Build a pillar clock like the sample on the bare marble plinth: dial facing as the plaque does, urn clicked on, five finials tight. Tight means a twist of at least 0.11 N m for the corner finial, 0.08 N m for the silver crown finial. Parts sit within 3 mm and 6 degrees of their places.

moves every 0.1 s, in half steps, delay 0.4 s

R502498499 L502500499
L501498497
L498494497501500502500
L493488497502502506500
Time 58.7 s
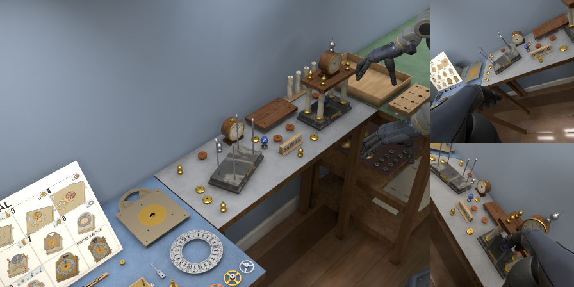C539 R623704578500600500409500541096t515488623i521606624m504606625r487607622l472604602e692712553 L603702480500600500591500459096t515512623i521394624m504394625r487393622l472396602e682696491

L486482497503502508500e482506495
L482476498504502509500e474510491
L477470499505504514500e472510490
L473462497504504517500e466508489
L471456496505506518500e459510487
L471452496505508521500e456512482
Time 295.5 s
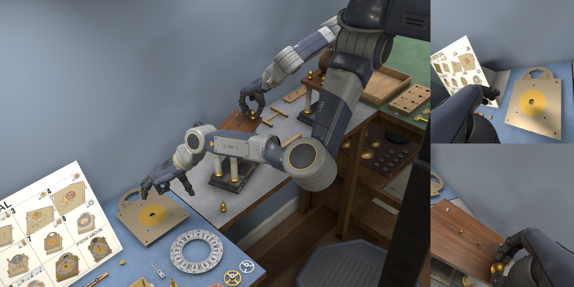C539 R516710550501600500411501546019t516530625i524564625m506564625r490543556l477541551e592663597 L452721475500600500599500487096t513516622i522385620m504384623r486386619l479462554e538653423

R500496503499424501500l501500502
R499496504499428501500l501500502
R500496503499428499500r500500502
R501496501499428499500
R501496499499424501500r500501501
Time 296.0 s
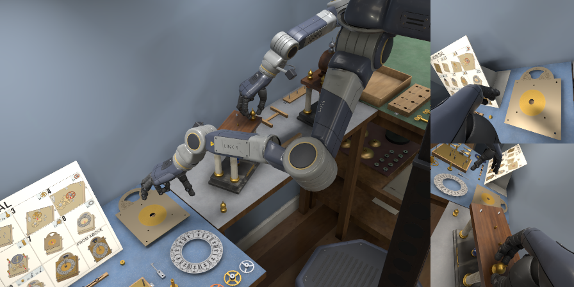C539 R517710549500600501409501460020t515529624i524565625m506564625r490541562l478539557e598652613 L452721475500600500599500487096t513516622i522385620m504384623r486386619l479462554e538653423

R501498499499414501500
R501498501500406500500
R503498500500408500500
R503498497499422501500e435474432
R503498500499454501500
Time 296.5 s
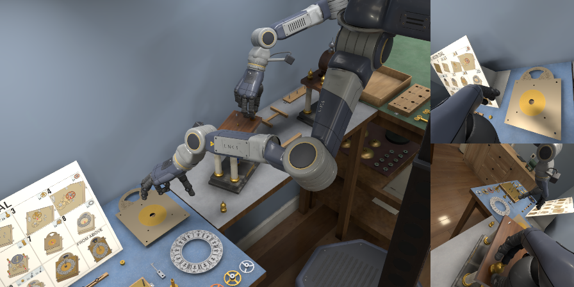C539 R516710550500600500456501410020t515529624i524565625m506564625r490540566l479539559e592648611 L452721475500600500599500487096t513516622i522385620m504384623r486386619l479462554e538653423

R504498501500484500500
hold
hold
hold
hold
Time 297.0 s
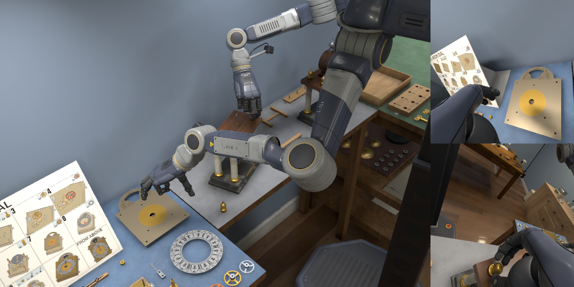C539 R516709550500600499526499403020t515529625i524565625m506564625r490540566l479539559e577644596 L451721475500600500599500487096t513516622i522385620m504384623r486386619l479462554e538653422

hold
R503500500
hold
R504500501
hold
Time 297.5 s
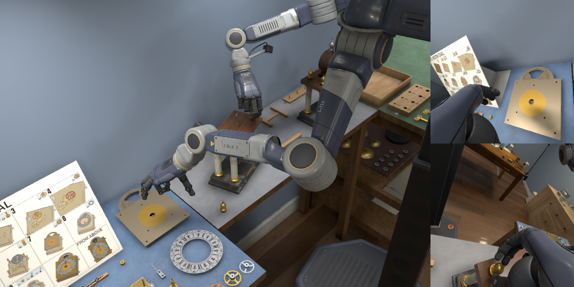C539 R516709550500600499527499404020t515529625i524565625m506564625r490540566l479539559e577644596 L452721475500600500599500487096t513516622i522385620m504384623r486386619l479462554e538653422

hold
R504498501t500502500i500499500m500499500
R506496503501504501500t501507498i499497499m500497499r500500499l500500499
R506496503500514500500t500502500i500499500m500499500r500500501l500500501
R506498503500526500500t501507498i500497499m500497499r500500499l500500499
R504498501500554500500t501512497i500495499m500495498r500500497l501500497e539512546
R504498501500582500500t501510497i499496499m500496498l501500497
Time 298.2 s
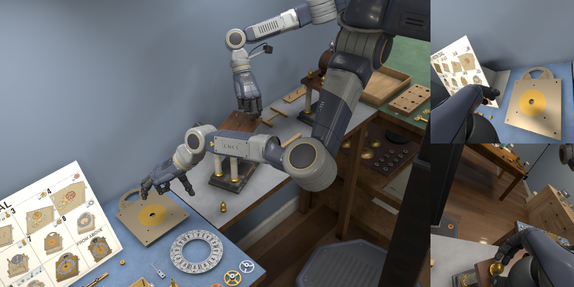C539 R516710550500600499527499404020t515529625i524564625m506564625r490540566l479539559e577644596 L452721475500600500599500487096t513516622i522385620m504384623r486386619l479462554e538653422

R506498500499590501500i499496499m499496498r500500497l501501497
R506498500499588501500r500500497l501500498e553506549
R504498498500584500500t502510497i499495498m500495498l500500498
R504498498500578500500t503511496i499494498m500494498r500500497l500500498e533516517
R504498498500576500500l500500498e537550496
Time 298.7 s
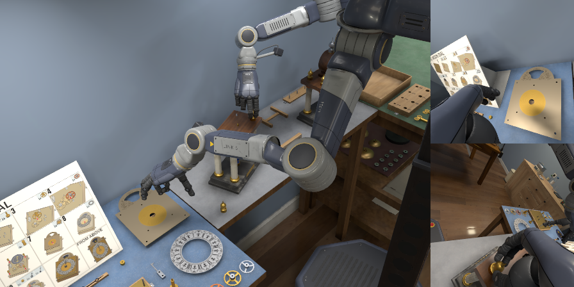C539 R516710551501600501486501401012t514534624i524561625m507562624r490540563l479539557e586647606 L452721475500600500599500487096t513516622i522385620m504384623r486386619l479462554e538653422

R504498498500576500500t503512496r500501497l500501498
R504498498500576500500m500494498l500501498
R501498499501582501500
R501498499501592501500r499501499l500501499
R501496499501598501500
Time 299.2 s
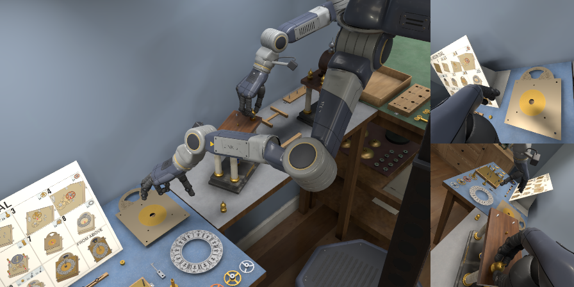C539 R516710550501600500421501439011t514535623i523561624m506561624r490540559l479540554e599652614 L452721475500600500599500487096t513516622i522385620m504384623r486386619l479462554e538653422

R500496500501600499500e459526427
R501498501501600499500i499494498r500501499l500501499
R501498501503600500500e441500422
R501498501503594500500
R501496501501586499500e445480430
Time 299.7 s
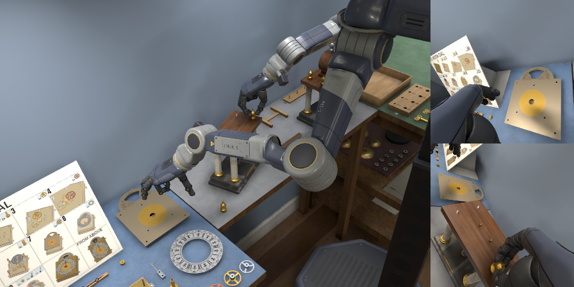C539 R516710550500600499401500516011t515535623i523561625m506561625r490541557l478541552e598665602 L452721475500600500599500487096t513516622i522385620m504384623r486386619l479462554e538653422

R503496503501564499500
R503496503501530499500
R503496503501508499500
hold
Rt501508498i499496499m500497499r500501500
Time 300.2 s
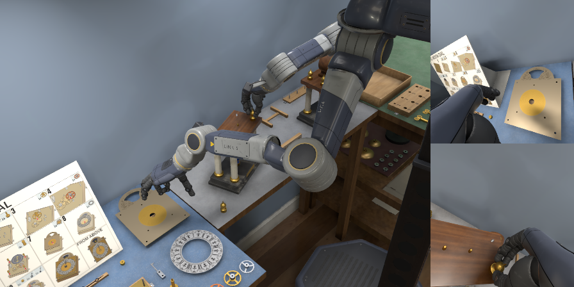C539 R516710549499600499451501587011t515534623i524561624m506561625r490542556l478542551e585665583 L452721475500600500599500487096t513516622i522385620m504384623r486386619l479462554e538653422

R503496503500494500500t501504499i500498500m500498500
R503498503500484500500t500501500i500499500m500501500r500499500
R501498501500458500500t500499500i500502500m500502500r500499500
R501498501500426500500e532504562
R504500501500406500500
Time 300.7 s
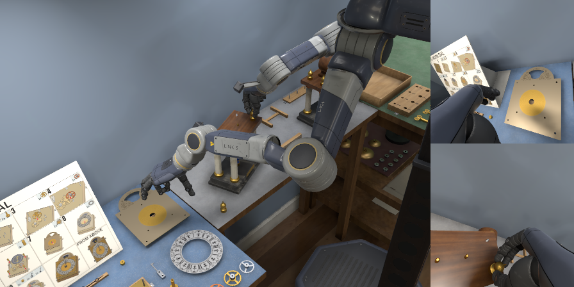C539 R516710550500600499463500593012t515534624i524561624m506561625r490542556l478542551e583664579 L452721475500600500599500487096t513516622i522385620m504384623r486386619l479462554e538653423

R507500501500400500500i500499500e553496581
R507500501500400500500
R504500501499400501500t499501499e543476572
R503500500499402501500
R503498500500406500500
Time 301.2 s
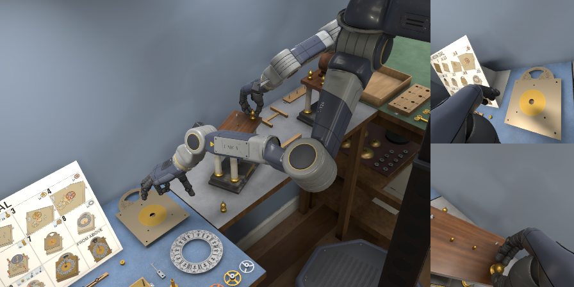C539 R516709550500600500422500562016t515531624i524563625m506563625r490542556l478542551e590665592 L452721475500600500599500487096t513516622i522385620m504384623r486386619l479462554e538653423

R503498500499412499500
R503498500497420500500
R503498503497424500500
R501498501497426500500
R503498500497424500500
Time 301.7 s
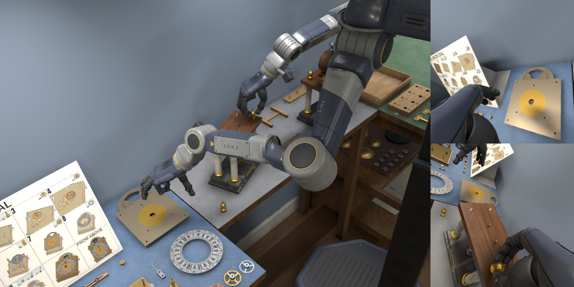C539 R516710550501600501403501475015t515532623i524562625m506563625r490542556l478542551e599658610 L452721475500600500599500487096t513516622i522385620m504384623r486386619l479462554e538653423

R503498500499422501500i500499499
R503498500500414500500e442484457
R503498500500404500500
R501496499499406501500
R501498499499418501500
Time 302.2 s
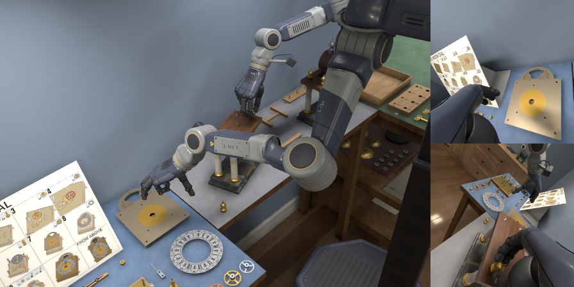C539 R516710550500600500445501416015t514532623i524562625m506563625r490542556l478542551e595651612 L452721475500600500599500487096t513516622i522385620m504384623r486386619l479462554e538653422

R503498500500450500500
Rt501501500
R504498501
hold
R504498501500500500500
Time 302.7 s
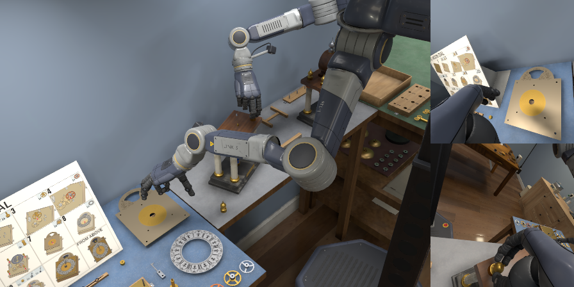C539 R516710550500600500525500403015t514532623i524562624m506563625r490542556l478542551e578645596 L452721475500600500599500487096t513516622i522385620m504384623r486386619l479462554e538653422

hold
Re493488499
R504500498t500502500e490478502
Re490476502
Re490476502
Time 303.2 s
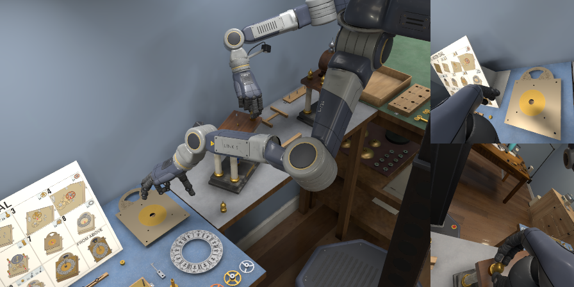C539 R516709550500600500532499405015t515532623i524561624m506563625r490542556l478542551e576644594 L452721475500600500599500487096t513516622i522385620m504384623r486386619l479462554e538653422

Re492478500
R503498500
hold
hold
Rt499500500i500503501r500500502l500499502
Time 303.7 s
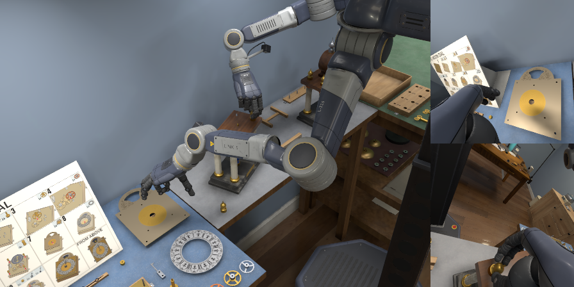C539 R516710550500600500532500405015t515532624i524561624m506563625r490542556l478542551e574639595 L452721475500600500599500487096t513516622i522385620m504384623r486386619l479462554e538653422

Rt500501500r500498510l501497509
R506498500500504500500t500505499i500501500m500498499r500499508l501497507
R506498500500512500500t501509497i499497499m500496498r500500502l501499502
R506500500500526500500t501511497i499496499m500496498r500500497e515498528
R506500500500556500500m500496499r500500497
R506498500501584501500t502511497i500497500r500500497l501501498
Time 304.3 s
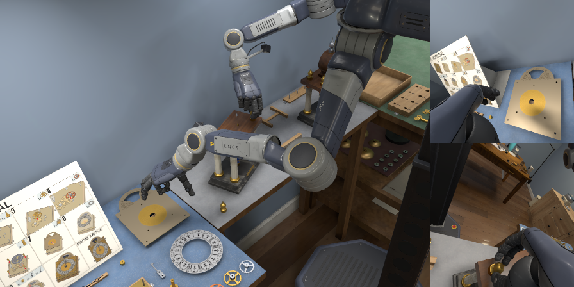C539 R516709550500600500532500405017t515531624i524564625m506563625r490541559l478541554e574638595 L452721475500600500599500487096t513516622i522385620m504384623r486386619l479462554e538653422

R507498498500596500500t502512496i500496499m500495499l501501498e558490573
R506498497499594501500r500500497l500501498e541462556
R504498498499576501500t502513496i499495499m500494498r500501497l500500498e516448533
R504498498499554501500l500500498
R503498497500542500500t503513496m499493497l500501498
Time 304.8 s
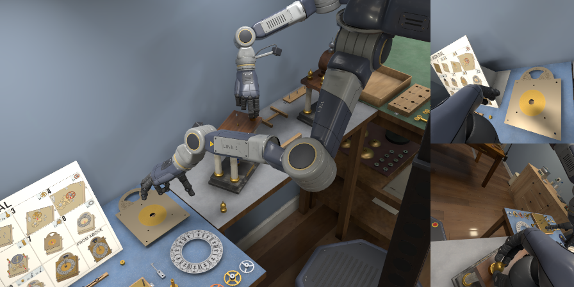C539 R516710550500600501491501400012t515534623i523562624m506561624r490540561l479540555e582638607 L452721475500600500599500487096t513516622i522385620m504384623r486386619l479462554e538653422

R504500498500540500500r499501499e477434490
R504500498500540500500e466420477
R504498498500538500500e472442474
R504500498500536500500e490488491
R504500498500534500500t503512496m500495498r500501499
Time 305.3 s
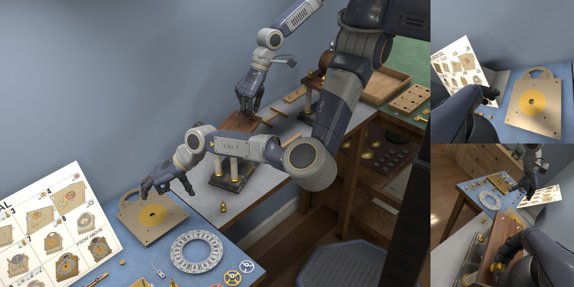C539 R516710550500600500433500426011t514534623i523560625m506560624r490541557l479541552e587626616 L452721475500600500599500487096t513516622i522385620m504384623r486386619l479462554e538653422

R504498498500534500500
R504498498501536501500t504511497
R504500498501544501500
R503500497501568499500e497560486
R501498499501590499500
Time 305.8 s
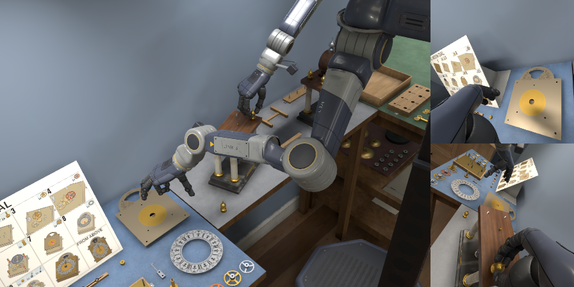C539 R516710550500600499411500454011t514534623i523561625m506560624r490542556l478542551e583616613 L452721475500600500599500487096t513516622i522385620m504384623r486386619l479462554e538653422

R501498499501600501500e466556445
R501500499501602501500t503509497i499496498e456542430
R500498500503602500500m500495498
R501498501501600499500e459536414
R503500500501592499500t503511497e463516420
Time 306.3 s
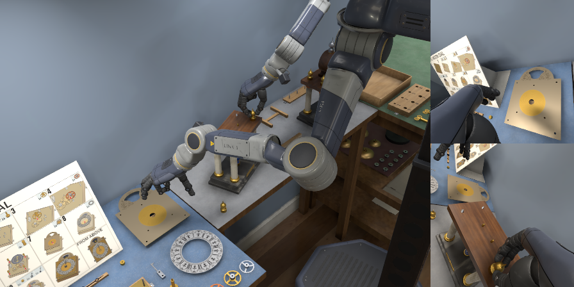C539 R516709550501600499400501508011t515535624i523561625m506561624r490543556l478542551e583631611 L452721475500600500599500487096t513516622i522385620m504384623r486386619l479462554e538653422

R504498501503574500500t503513496i500495499m500494498
R504498501501542499500
Ri499493498
Rt502512497
Rt502511497i499494498
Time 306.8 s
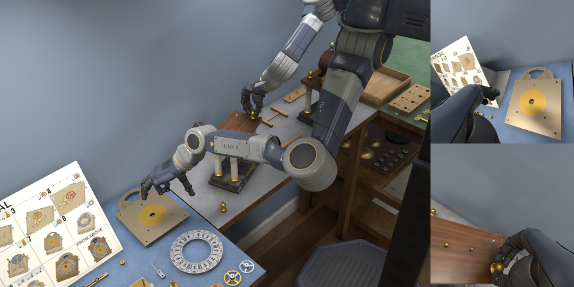C539 R516710550500600499447501585011t515534624i523561624m506560624r490543556l478542551e573640591 L452721475500600500599500487096t513516622i522385620m504384623r486386619l479462554e538653422

Rt501510497m500495498
Rt501509497i499496498
R503498503t501507498i499496499m500496499
Rt501506498m500497499
Rt501507498
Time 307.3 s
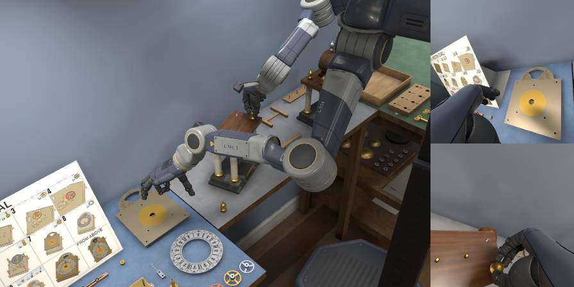C539 R516710550500600499463501593011t516535624i524561625m506560625r490543556l478542551e571641586 L452721475500600500599500487096t513516622i522385620m504384623r486386619l479462554e538653422

hold
R504498501t500507498i500497499
Rt500506498
R504498501501492501500t500503500i500499500m500499500e499492504
R504498501501480501500t500499500i499500500m500501500e502488513
R501498501500450500500t500498500i499502500m500502500
R501500501500416500500t500498500i500502500m500503500e526474570
R504500501499398501500i500502500
R506498503500394500500i501500500e543464583
R506498500500394500500i500499500e541454573
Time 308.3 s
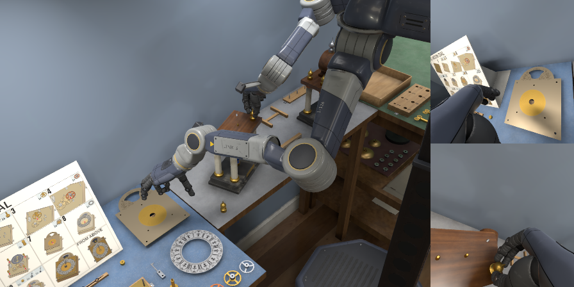C539 R516709550500600500456500590013t516533625i524562625m506561625r490543556l478542551e571640588 L452721475500600500599500487096t513516622i522385620m504384623r486386619l479462554e538653422

R504498498499394499500t500499500i500499500r500498502l500499502
R504498498497412500500t499499500i500501500m500501500r500498506l501497503e526452540
R503496500497436503500
R503498500499450501500l501499502
R503498500499454499500
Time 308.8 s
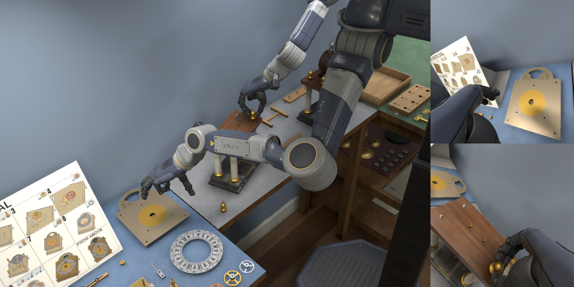C539 R516710550500600501402500521017t516531625i524563625m506563625r490543556l478542551e581631608 L452721475500600500599500487096t513516622i522385620m504384623r486386619l479462554e538653423

R501498501499454499500t500499500r500500502l500500502e485450486 Le497502503
R500496503499458501500e497484497 Le497502503
R501496501500462503500
R504500498500464500500r500500502l500500502e526564522
R504500498500464500500e529582519
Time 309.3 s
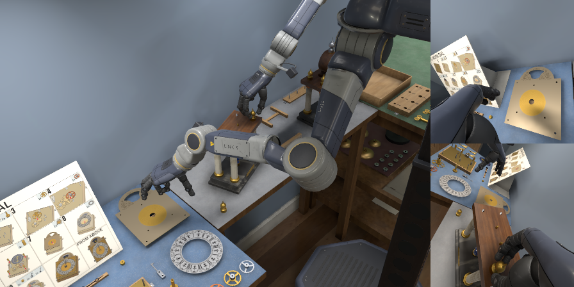C539 R517710550501600500409501458019t515530624i524564625m506565625r490541561l479539555e583618613 L452721475500600500599500487096t513516622i522385620m504384623r486386619l479462554e538653422

R504498501499462501500r500500502e529582510
R503498500500454500500l501500502e521582495
R503498500501436501500e506588473
R503500500500422500500r500500501e488576454
R504500501500418500500
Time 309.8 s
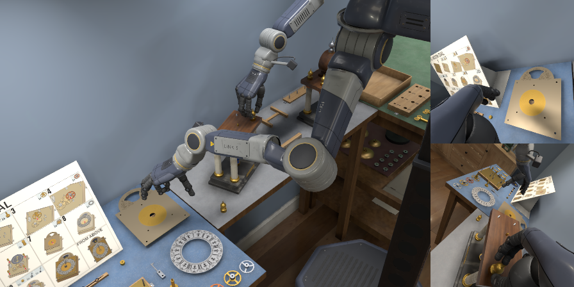C539 R516710550500600500430500429020t515529624i524564625m506565625r490541564l478539557e587625616 L452721475500600500599500487096t513516622i522385620m504384623r486386619l479462554e538654423

R504500501500418500500
R503498500500444500500
R504498498500478500500
hold
hold
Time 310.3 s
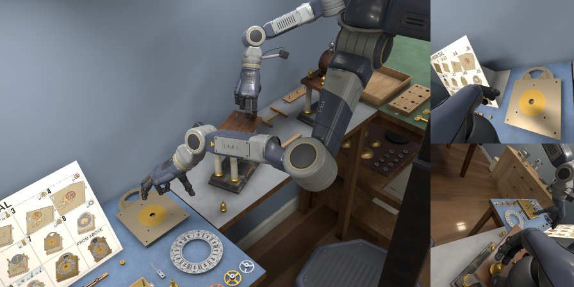C539 R516710550500600500484500401020t515529624i524564625m506565625r490541566l479539559e586644608 L452721475500600500599500487096t513516622i522385620m504384623r486386619l479462554e538654423

R503498503501500501500
Rt500503500i500499500m500498500
Rt500503499i499500500m500499500
R500500500500504500500t501508498i500498499m500497499r500500498l500501499
R501500501500512500500t500501500i500499500m501500500r500499500l500501500
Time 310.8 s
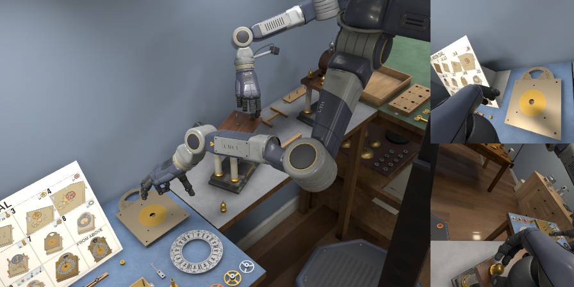C539 R516709550501600499509499400020t515529624i524564625m506565625r490541566l479539559e581643602 L452721475500600500599500487096t513516622i522385620m504384623r486386619l479462554e538654422

R504500501499520501500t500505499i500499500m500498499r500500499
R506500500500546500500t500510497i499496499m500496498r500500497l500500498e531502537
R504498498500576500500t501514495i499494498m499494497e545490555
R504498498500584500500t502513496r500500497
R504498498499574501500m500495499r500500497l501501498e527476538
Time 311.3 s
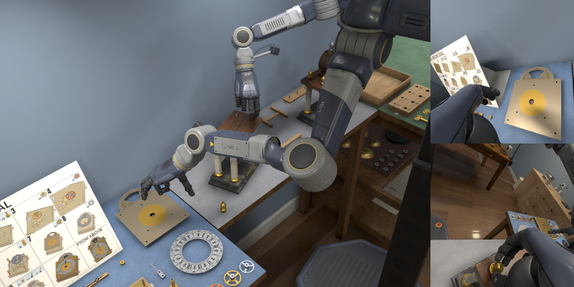C539 R516710550500600500505500400015t516533624i523563625m506562625r490540565l479539559e581643603 L452721475500600500599500487096t513516622i522385620m504384623r486386619l479462554e538654423

R503498497499566501500l501501498
R503498497500562500500r500500497l501501498e511478518
R504498498499562499500i499495499r500501497l500500498e513508507
R503498497499562499500t503513496l500500498e520544496
R503498497500562500500e518558486
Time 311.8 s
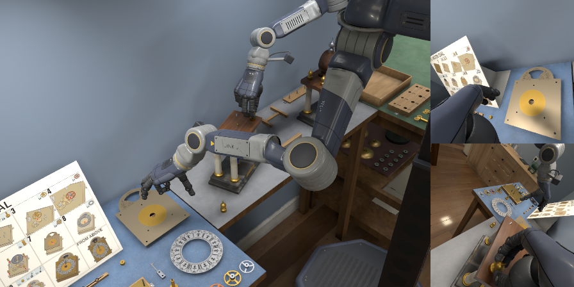C539 R516710550500600500447500415011t514535623i523562624m506561624r490540562l479540556e591640614 L452721475500600500599500487096t513516622i522385620m504384623r486386619l479462554e538654423

R503498497500572500500m500495498r500501498l500501498
R501498499500586500500
R501498499501596501500
R500498497501604501500t503512496r499501499l500501499e462542429
R499498499501608499500
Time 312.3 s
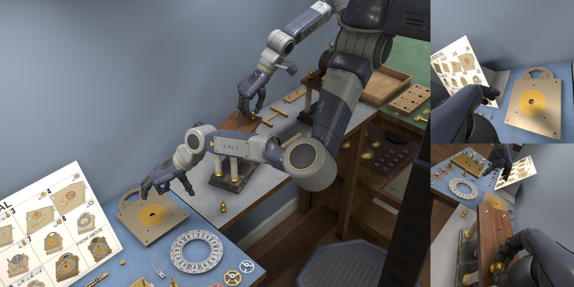C539 R516710550500600500409500459011t514535623i523561625m506560624r490541558l479540553e595645616 L452721475500600500599500487096t513516622i522385620m504384623r486386619l479462554e538654422

R499498501501610499500e444520408
R500498500501608499500e441500408
R501498501501600499500t504512497i500497499m500496499
R501498501501582499500
R501498501501546499500e477492457
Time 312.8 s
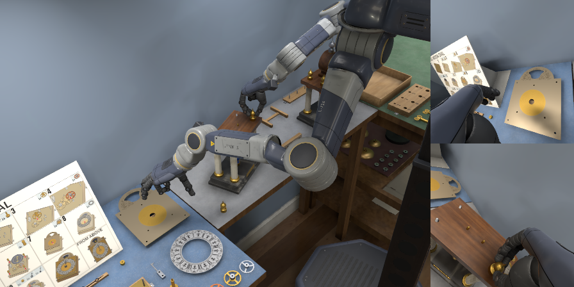C539 R516710550500600499411500546011t514534624i523561625m506560624r490542556l478542551e589658600 L452721475500600500599500487096t513516622i522385620m504384623r486386619l479462554e538654423

Rt505510497
R503498503t505508497i499498499m500497498
Rt505507498
R501498501501498499500t503504499i500499500m500498499
R501498501501488499500t500501500i500499500m500499500
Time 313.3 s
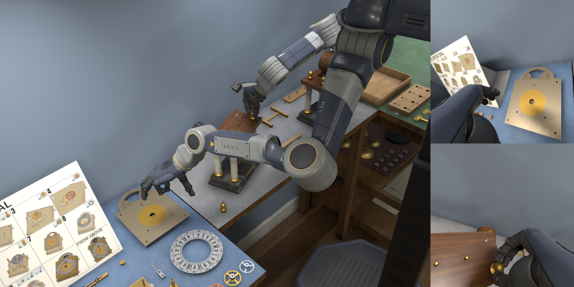C539 R516710550500600499469500595011t513534624i523561625m506561625r490543556l478542551e578658581 L452721475500600500599500487096t513516622i522385620m504384623r486386619l479462554e538653423

R501498501500468500500t499499500i500501500m500501501
R501500501500434500500t499498500i500502500m500502500e524500557
R503500503501408499500i500503500m500502500
R506500503501400499500i501500500e548492587
R509500502500398500500i500499500
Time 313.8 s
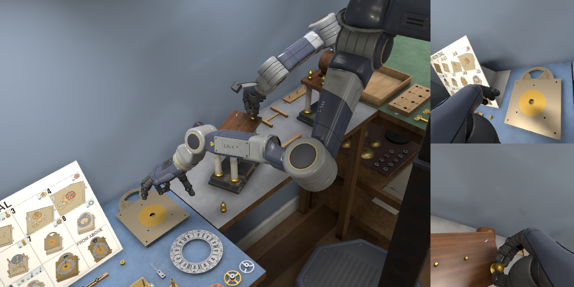C539 R516710550499600500466500594013t515533624i523561625m506561625r490543556l478542551e578658582 L452721475500600500599500487096t513516622i522385620m504384623r486386619l479462554e538654423

R506500503500396500500e547472581
R504500504500400500500t499500500
R503500503499408499500t499499500e522450556
R503500503499414499500
R502498504500424500500t500499500i500501500m500501500r500498503l500500502
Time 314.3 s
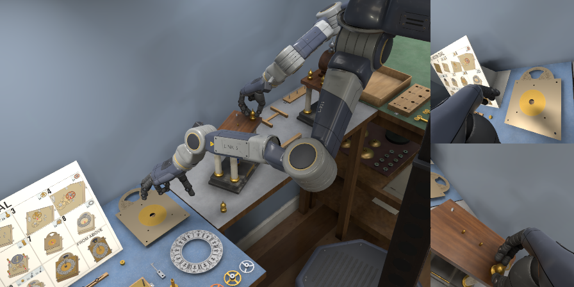C539 R516710549500600500408500539017t514531624i524563625m506563625r490543556l478542551e589656602 L452721475500600500599500487096t513516622i522385620m504384623r486386619l479462554e538654423

R502498504500434500500t501499500i500502500r500498506l501498505
R500498503499438499500r500498506l501497505
R500496503497436500500r500500503l501498505
R501496501499434501500r500500502l500500502
R503498500500432500500r500500502l500500502
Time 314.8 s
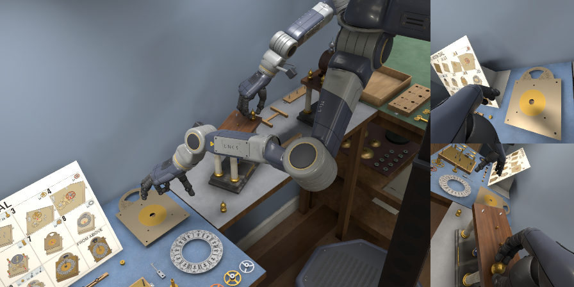C539 R516710550500600501410500456018t514530624i523562625m506564625r490542556l478542551e594643616 L452721475500600500599500487096t513516622i522385620m504384623r486386619l479462554e538653423

R501498499500424500500l500500502
R501500499499412501500r500500502e447502446
R503500500499408501500r500500502
R501498501500410500500
R503498500500428500500r500500501
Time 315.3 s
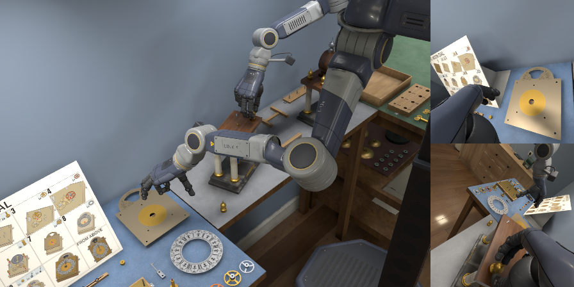C539 R516710550500600501452501412020t514529624i523564625m506564625r490540563l478540558e591643613 L452721475500600500599500487096t513516622i522385620m504384623r486386619l479462554e538654423

R504496498500462500500
hold
hold
hold
hold
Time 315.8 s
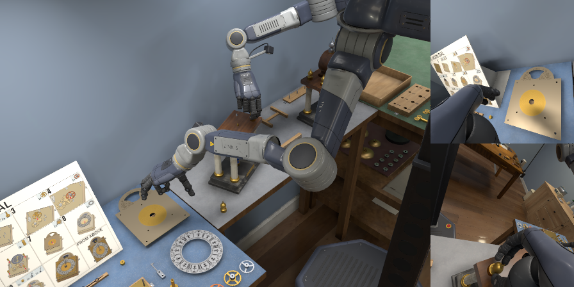C539 R515710550500600499528499404020t514529624i523564625m506564625r490540566l478540559e576642596 L451721475500600500599500487096t513516622i522385620m504384623r486386619l479462554e538654423

R503500500
R501500499
hold
R504500501
hold
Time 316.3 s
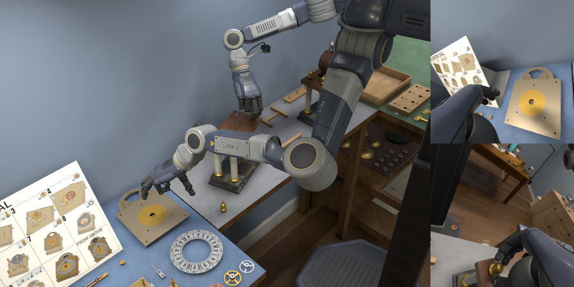C539 R516709550500600499533499406020t514529624i523564625m506564625r490540566l478540559e575641594 L452721475500600500599500487096t513516622i522385620m504384623r486386619l479462554e538654423

hold
R506498500500502500500t501502500m500498500
R507496501500506500500t501504500i500497500m500496500
R507496501500512500500m500497500
R506498500501524501500t500501500i500499501m500501500e518502528
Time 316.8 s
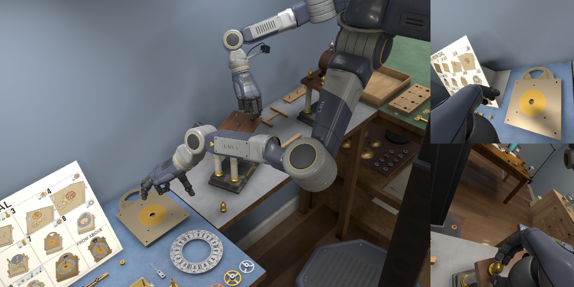C539 R516710550500600500533500406020t514529624i523564625m506564625r490540566l478540559e575641594 L452721475500600500599500487096t513516622i522385620m504384623r486386619l479462554e538654423

R504500501501556501500t500504499i500501500m500499499
R504500501500586500500t501510497i500499499m500496498r500500497l501500498e563514574
R506498500499592501500t502515495i499495498m500493497
R507496498499586501500r500500497l501500497e550496554
R504496498499580501500i499495499m499493498r500500497
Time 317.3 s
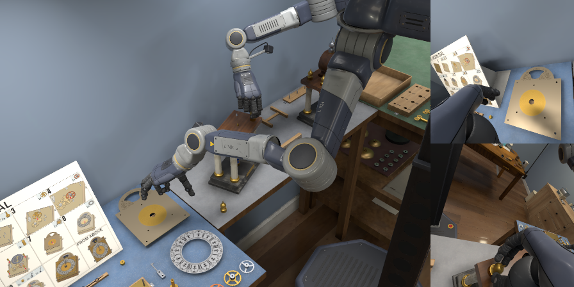C539 R516710550500600500523500403016t515531624i523562625m506562625r490540566l478540559e577642598 L452721475500600500599500487096t513516622i522385620m504384623r486386619l479462554e538654423

R504496498499572501500l501500498
R506496497500568500500r500500497l500500498e518494516
R506498497500566500500t503513496i500495498m500493497l500500498e521532501
R504498496499568501500r500501497l500500498e529568483
R504496498500572500500
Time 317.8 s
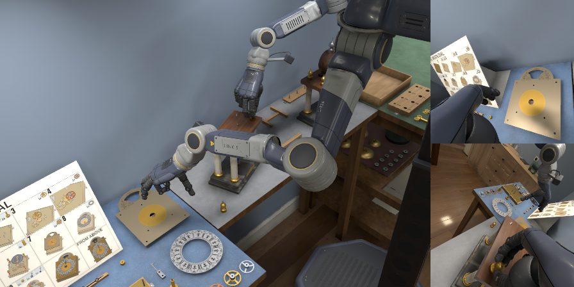C539 R516710550500600501446501416011t514535623i523561625m506561624r490540562l479540556e592642614 L452721475500600500599500487096t513516622i522385620m504384623r486386619l479462554e538654422

R503496497500580500500r500501498l500501498
R503498497501592501500
R503496497501600501500
R501496499503604500500m500492497r500501499l500501499e454532423
R500496500503606500500
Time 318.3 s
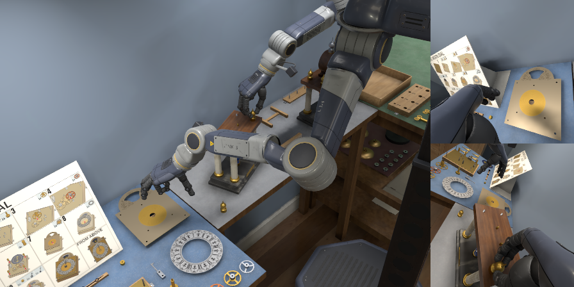C539 R516710550501600499406501466011t514535623i524561624m506561625r490541558l479540553e598651614 L452721475500600500599500487096t513516622i522385620m504384623r486386619l479462554e538653423

R500496500503604500500e440504412
R503496500501600499500t502512496r499501499e440488418
R501496501501592499500
R503496500503566500500t502511497i499496499m499493497r500501499
R503496500503530500500
